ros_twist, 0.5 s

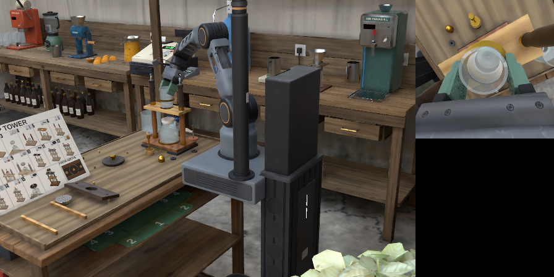R 545 -161 274, 17 46 -87, 94 -34 0, 57. Base. Camera -904 1451 833, 57 -75 -34, -80 -60 -4

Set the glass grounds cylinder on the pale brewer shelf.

twist: {linear: {x: 0.000, y: -0.001, z: -0.018}, angular: {x: 0.00, y: 0.00, z: 0.00}}
gripper: {position: 0.051}
cmd_vel: {linear: {x: 0.000, y: 0.000}, angular: {z: 0.000}}
